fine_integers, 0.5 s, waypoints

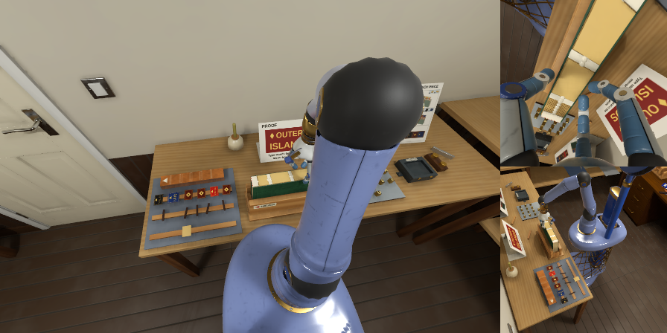R 393 -116 1015, -1 0 -100, 100 0 -1, 43, tips 0 -57 147, 14 9 147, -13 7 146. Base. Head -10 54. Camera 12 138 1596, 58 -10 -81, -18 -98 0
39272,-11649,101480,-22225,-22121,35,4317,0,-5688,14700,1400,897,14657,-1330,746,14558,0,0,0,-1762,9410

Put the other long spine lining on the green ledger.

41419,-9948,102062,-22293,-22120,105,4706,0,-5687,14698,1628,1009,14659,-1670,988,14662,26,2,0,-1754,9408
